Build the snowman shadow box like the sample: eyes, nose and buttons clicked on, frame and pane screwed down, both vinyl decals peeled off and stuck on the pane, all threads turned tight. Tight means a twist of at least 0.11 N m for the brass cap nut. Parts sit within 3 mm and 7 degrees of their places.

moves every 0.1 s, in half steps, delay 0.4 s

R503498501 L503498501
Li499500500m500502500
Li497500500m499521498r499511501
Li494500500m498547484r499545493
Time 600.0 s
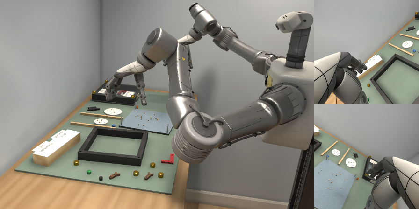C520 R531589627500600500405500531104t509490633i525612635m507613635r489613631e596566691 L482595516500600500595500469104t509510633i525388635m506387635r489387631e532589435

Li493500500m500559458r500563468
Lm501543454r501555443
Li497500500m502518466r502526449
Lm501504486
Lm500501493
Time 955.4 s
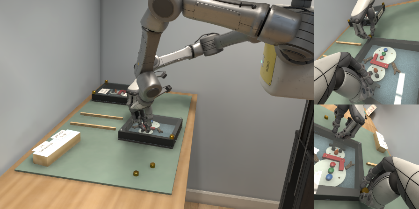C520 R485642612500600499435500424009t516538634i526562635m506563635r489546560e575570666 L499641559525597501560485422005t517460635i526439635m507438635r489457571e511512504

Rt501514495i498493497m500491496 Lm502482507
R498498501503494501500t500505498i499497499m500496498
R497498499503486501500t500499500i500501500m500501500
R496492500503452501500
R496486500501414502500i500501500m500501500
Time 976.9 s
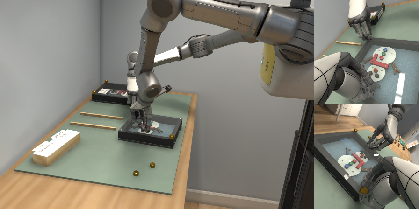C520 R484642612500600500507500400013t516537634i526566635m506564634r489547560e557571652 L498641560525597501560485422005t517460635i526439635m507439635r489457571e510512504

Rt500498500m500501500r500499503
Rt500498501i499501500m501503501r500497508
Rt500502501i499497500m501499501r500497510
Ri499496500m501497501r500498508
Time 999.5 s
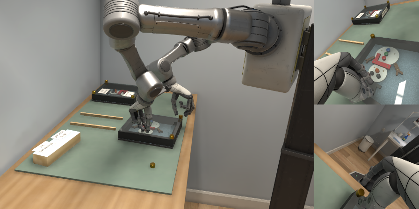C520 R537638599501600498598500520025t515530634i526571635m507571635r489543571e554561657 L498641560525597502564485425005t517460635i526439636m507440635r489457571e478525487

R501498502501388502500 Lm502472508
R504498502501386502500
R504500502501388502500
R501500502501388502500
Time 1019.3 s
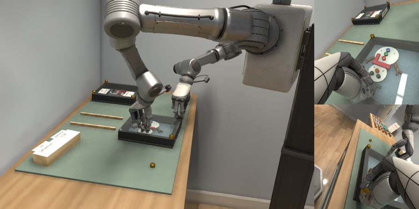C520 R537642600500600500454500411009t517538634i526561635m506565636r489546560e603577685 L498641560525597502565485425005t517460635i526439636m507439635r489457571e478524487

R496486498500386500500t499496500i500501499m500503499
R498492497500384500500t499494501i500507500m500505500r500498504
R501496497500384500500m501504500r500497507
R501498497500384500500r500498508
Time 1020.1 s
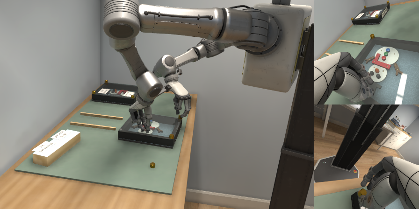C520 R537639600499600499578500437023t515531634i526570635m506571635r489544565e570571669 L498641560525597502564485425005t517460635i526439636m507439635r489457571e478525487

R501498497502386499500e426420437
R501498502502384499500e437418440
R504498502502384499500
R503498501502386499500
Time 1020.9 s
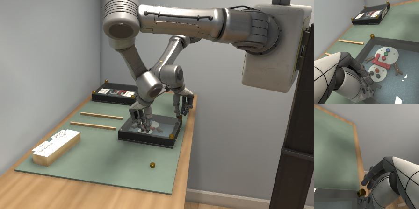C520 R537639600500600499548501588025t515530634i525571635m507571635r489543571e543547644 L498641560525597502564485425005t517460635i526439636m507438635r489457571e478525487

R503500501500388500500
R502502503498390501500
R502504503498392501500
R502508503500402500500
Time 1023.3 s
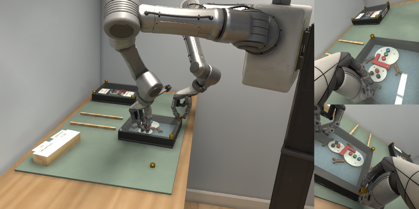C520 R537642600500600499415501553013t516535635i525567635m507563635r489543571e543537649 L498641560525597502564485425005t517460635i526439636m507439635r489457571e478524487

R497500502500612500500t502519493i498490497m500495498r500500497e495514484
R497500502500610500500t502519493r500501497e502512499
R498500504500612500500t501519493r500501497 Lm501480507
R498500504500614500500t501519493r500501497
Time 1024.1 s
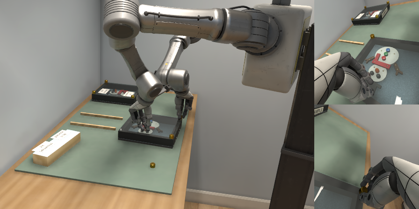C520 R537642599500600500563500578009t517538634i526565635m506561634r489544563e546555648 L498641560525597502564485425005t517460635i526439636m507439635r489457571e478525487

R501500506498612501500t501519493
R501500506498612501500t501520493
R504500507500612500500t501520493 Lm500480507
R504502507500612500500t501519493i498490496
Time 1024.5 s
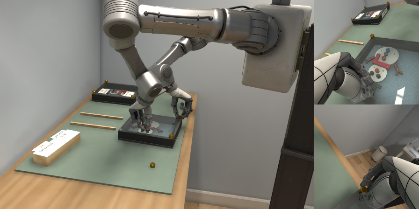C520 R536642599500600500600500504009t516538634i526565635m506560634r489546561e557564660 L498641560525597502564485425005t517460635i526439636m507439635r489457571e478525486

R506502506498612501500t501520493e602524563
R506500506498612501500t501519493m501496498
R505500504498612501500t501519493 Lm501480507
R506500503498608501500t501519493i497489496
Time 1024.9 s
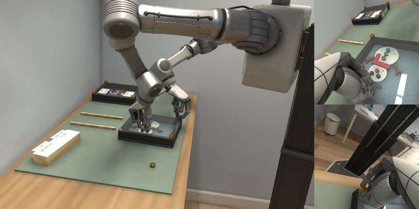C520 R536642600500600501569501428009t517538634i526565635m506560634r489547560e574569674 L498641560525597502564485425005t517460635i526439636m507439635r489457571e478525486

R507500500498598501500t501518493e560494532
R504500500498568501500t501518493
R504500500497528502500t501518493 Lm502479507
R503500498498506501500t501518493
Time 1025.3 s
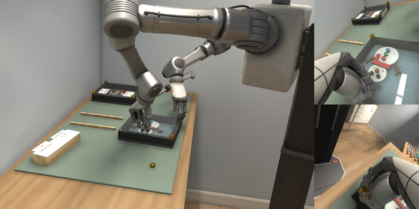C520 R536642601500600501492501400009t517539634i527566635m507562634r489547560e593569685 L498641560525597502564485425005t517460635i526439636m506439635r489457571e478525486

Rt500518493
Rt500518493
Rt500516495i498489497m500495499
R503500498500496500500t500507498i499495499m500498500
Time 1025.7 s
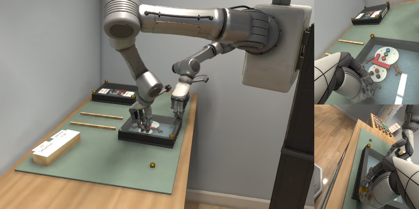C520 R536642601500600499454499411009t517539634i526566635m507562634r489547560e598570688 L498641560525597502564485425005t517460635i526439636m507439635r489457571e478525486

R503498498500492500500t500499500i500501500m500501500
R503496498502466499500
R503490498502430499500m500501499
R502486496500408500500t500499500i500500499m500501500
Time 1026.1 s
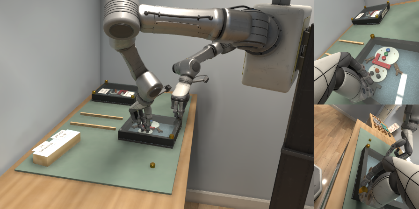C520 R536642601500600499454499411009t517538634i526566635m507561635r489547560e598570688 L498641560525597502564485425005t517460635i526439636m507439635r489457571e478525486

R501488497500398500500t500498500i500502500m500501499
R500492500500394500500t499494500i500505500m500505499r500499502 Lm501479508
R497496499500392500500m500507500r500498505
R496498498502392499500i500502500r500499506
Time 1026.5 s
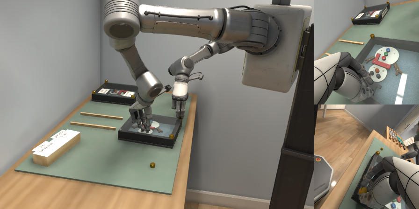C520 R537640600500600500498500400013t516537634i526568635m507564635r489547560e590569684 L498641560525597502564485425005t517460635i526439636m507439635r489457571e478525486

R499498498503392501500t500498500r500499506
R499500498503394501500i500499500r500499505
R499500498503392501500t500499500r500498504
R500502500503392501500r500499503
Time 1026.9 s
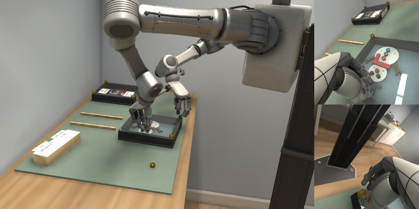C520 R537639600500600499572499430024t515532634i526572635m507570635r489545565e572568673 L498641560525597502564485425005t517460635i526439636m507439635r489457571e478525486

R502504499503392501500r500499502
R502508499504394502500
R500512500504392502500
R499512503503412501500
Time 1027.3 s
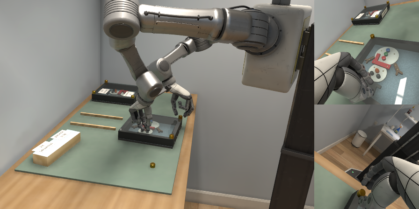C520 R537639600500600498600500505025t515531634i526571635m507571635r489544570e556562659 L498641560525597502564485425005t517460635i526439636m507439635r489457571e478525487

R499506503503456501500
R499502503501488502500
hold
R500500500 Lm501479507
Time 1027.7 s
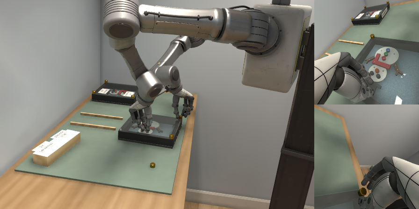C520 R537642599501600499569500572025t515531634i526571635m507571635r489543571e547555648 L498641560525597502564485425005t517460635i526439636m507438636r489457571e478524487

Lm501479507
hold
R502500499
hold
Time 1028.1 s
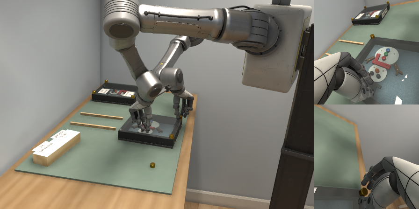C520 R537642600500600500565500576025t515531634i526571635m507571635r489543571e546555647 L498641560525597502564485425005t517460635i526439636m507439635r489457571e478524486

hold
R501500502500504500500
R501500502500508500500t501504500i500497500m500496500
R501500502500508500500
R501500502500510500500i500496500
R501500502500514500500t500503500i500496500m500496500
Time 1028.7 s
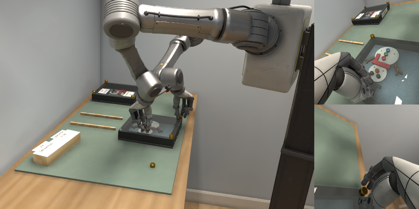C520 R537642599500600500566500576025t515531634i526571635m507571635r489543571e546555647 L498641560525597502564485425005t517460635i526439636m507439635r489457571e478525486

R501500502500522500500t500503500i500496500
R501500502498556501500i500496500m500496500
R501500502498592501500t500498500i500498500m500496500
R499500503500606500500i499501500m500496500
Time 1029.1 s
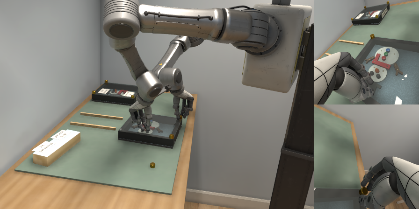C520 R537642599500600500571500570017t516534634i526568635m507567635r489543571e547556648 L498641560525597502564485425005t517460635i526439636m507439635r489457571e478525486

R499500503500608500500m500499500
R501500502498608501500t501508498i499496499m500498499r500500499
R501500502498610501500t502516496i499491498m500494497r500500497
R502500503498610501500t502521494i499489497m500491496
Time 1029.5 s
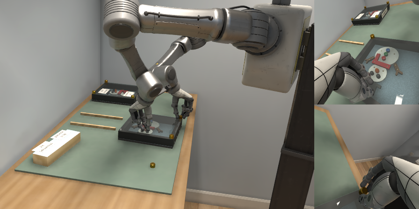C520 R536642599500600500596500527014t516534634i526565635m507563635r489543571e554562656 L498641560525597502564485425005t517460635i526439636m507439635r489457571e478525486

R502500503498608501500t502520494r500500497
R502500503498608501500t502519494r500500497
R505500504498602501500t502519493m499492496r500500497
R504500502497564499500t502519494i498490497r500500497
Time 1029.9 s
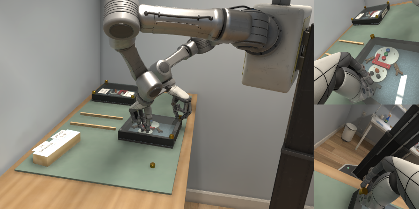C520 R536642600500600501585501447011t516536634i526564635m507562635r489543569e569569670 L498641560525597502564485425005t517460635i526439636m507439635r489457571e478525486

Rt502518494m499491496r500501497 Lm501480507
R503500501498502501500t501518494r500501497
Rt501518494i497490496r500501497
Rt501513496i498492497m500493497
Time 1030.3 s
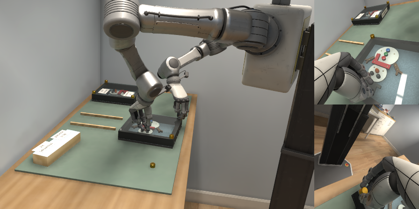C520 R536642600500600501525501403010t516537634i526564635m507563635r489543566e585571680 L498641560525597502564485425005t517460635i526439636m507439635r489457571e478525486

R503498501t500505499i499497499m500498499r500500501
Rt500499500i501500500m500501500
R501498502500490500500i500501500
R501496502501476502500t500499500
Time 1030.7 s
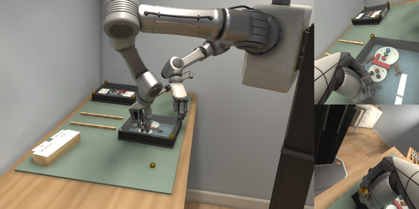C520 R536642600500600500521500402010t516537634i526564636m506562635r489544562e586572681 L498641560525597502564485425005t517460635i526439636m507439635r489457571e478525486

R502498499501448502500i500501500m500500499 Lm502480507
R501500497500422500500t500497500i500502500m500502500
R499502498502410499500t499495500i500505500m500506500r500499503
R499502498502414499500m501506500r500499505
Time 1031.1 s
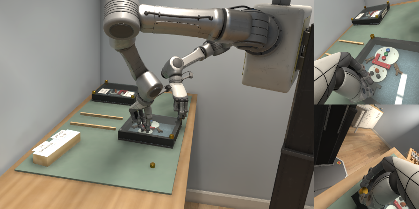C520 R536642600500600499526499403013t516536634i527566636m506565636r489544563e584571680 L498641560525597502564485425005t517460635i526439636m507439635r489457571e478525486

R501500497502446499500t500498500i499502500r500499506
Rm500501500
Rr500500503 Lm501480507
R501500502500500500500m500499500
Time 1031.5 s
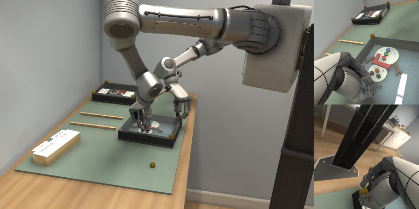C520 R536642600500600499575500433020t516532634i527569636m506568635r489544565e570569670 L498641560525597502564485425005t517460635i526439636m507439635r489457571e478525487

hold
Rt500501500i500497499m500499500r500500501 Lm501480507
Rt501504500i500493499m500495500
Ri500494500
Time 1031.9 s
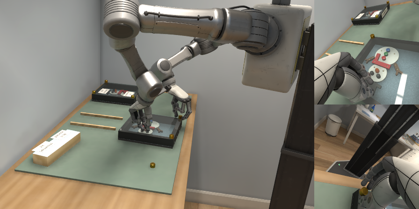C520 R536642600500600500584500446023t515531634i526570636m506571635r489543570e567568669 L498641560525597502564485425005t517460635i526439636m507439635r489457571e478525486

Rt501504500i500496500m500495500
Rt501504500i500501500m500495500
Rm500498500
Rt500502499i499497499
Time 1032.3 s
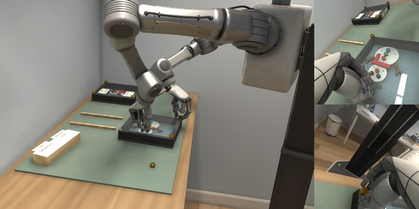C520 R536642600500600500584500446016t516534634i526566635m507567635r489543571e567568669 L498641560525597502564485425005t517460635i526439636m507439635r489457571e478525486

Rt501509497i499493498m500495497r500501498
Rt501513496i499491498m500493497r500500497
Rt501513496m500493497r500500497
R500500500500504500500t501513496r500500497
R501500502500522500500t501512496r500500497
R501500502500542500500t501512496r500500497
R501500502500562500500t501512496r500500497
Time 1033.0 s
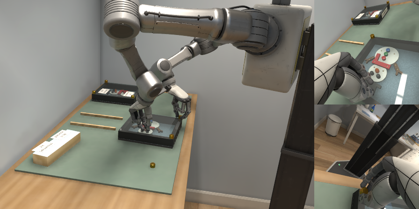C520 R536642600500600500584500446011t516537634i526564635m507564635r489544569e567568669 L498641560525597502564485425005t517460635i526439636m507439635r489457571e478525486

R503498501500576500500t501514496i498492498m499493497r500501497
R503500501498578501500t501516495i498491497m499492496r500501497
R501500502498568501500t501518494m499491496r500501497
R501498502498542501500t501518493i498491496 Lm501480507
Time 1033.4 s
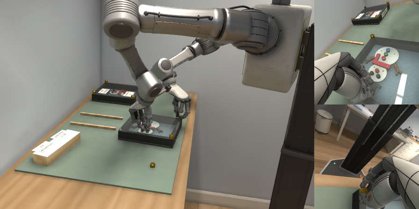C520 R536642600500600500570500428011t516537634i526564636m507564635r489544566e574570674 L498641560525597502564485425005t517460635i526439636m507439635r489457571e478525486

Rt501518493r500501498
Rt501517494
Rt501517494r500502499
Rt501513496i498493498m500493497r500501500
